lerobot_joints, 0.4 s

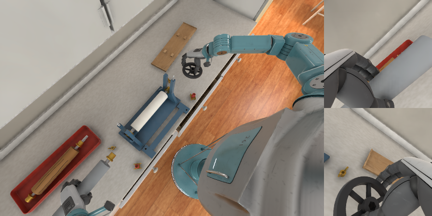R joints 37 64 -47 110 47 -60 51, 470 -317 107, -6 15 -99, 99 -8 -7, 63, tips 16 8 125, 21 87 126, 4 86 125. L joints 28 85 -39 115 50 -42 44, 463 416 174, 14 0 -99, -99 1 -14, 40, tips 15 -19 124, 21 -74 125, 4 -74 125. Torso joints 423. Base. Camera 289 176 801, 21 -29 -93, -79 -61 1
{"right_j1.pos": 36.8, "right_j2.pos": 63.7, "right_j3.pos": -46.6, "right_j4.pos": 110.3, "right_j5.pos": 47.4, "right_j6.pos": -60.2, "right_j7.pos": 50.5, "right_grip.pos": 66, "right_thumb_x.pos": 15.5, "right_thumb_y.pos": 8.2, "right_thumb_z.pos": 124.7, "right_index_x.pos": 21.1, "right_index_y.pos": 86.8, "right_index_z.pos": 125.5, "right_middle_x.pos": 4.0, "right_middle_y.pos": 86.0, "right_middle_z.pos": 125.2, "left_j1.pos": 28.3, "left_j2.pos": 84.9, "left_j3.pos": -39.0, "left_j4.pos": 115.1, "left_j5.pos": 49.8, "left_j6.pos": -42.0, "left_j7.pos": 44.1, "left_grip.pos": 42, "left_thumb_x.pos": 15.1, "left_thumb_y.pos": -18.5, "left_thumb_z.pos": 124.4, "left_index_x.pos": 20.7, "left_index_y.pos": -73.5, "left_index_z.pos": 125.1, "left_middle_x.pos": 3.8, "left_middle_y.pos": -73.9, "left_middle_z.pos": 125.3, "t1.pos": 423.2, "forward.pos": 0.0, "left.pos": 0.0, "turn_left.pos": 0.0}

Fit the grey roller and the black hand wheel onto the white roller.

{"right_j1.pos": 36.5, "right_j2.pos": 61.0, "right_j3.pos": -43.9, "right_j4.pos": 102.7, "right_j5.pos": 61.5, "right_j6.pos": -57.7, "right_j7.pos": 50.7, "right_grip.pos": 50, "right_thumb_x.pos": 17.3, "right_thumb_y.pos": 42.1, "right_thumb_z.pos": 118.5, "right_index_x.pos": 20.1, "right_index_y.pos": 64.3, "right_index_z.pos": 123.4, "right_middle_x.pos": 4.8, "right_middle_y.pos": 72.5, "right_middle_z.pos": 123.2, "left_j1.pos": 38.8, "left_j2.pos": 82.7, "left_j3.pos": -31.5, "left_j4.pos": 122.0, "left_j5.pos": 58.8, "left_j6.pos": -60.1, "left_j7.pos": 41.5, "left_grip.pos": 27, "left_thumb_x.pos": 18.3, "left_thumb_y.pos": -51.2, "left_thumb_z.pos": 115.0, "left_index_x.pos": 19.9, "left_index_y.pos": -53.4, "left_index_z.pos": 119.8, "left_middle_x.pos": 4.3, "left_middle_y.pos": -62.9, "left_middle_z.pos": 122.0, "t1.pos": 423.4, "forward.pos": 0.0, "left.pos": -0.1, "turn_left.pos": 0.0}
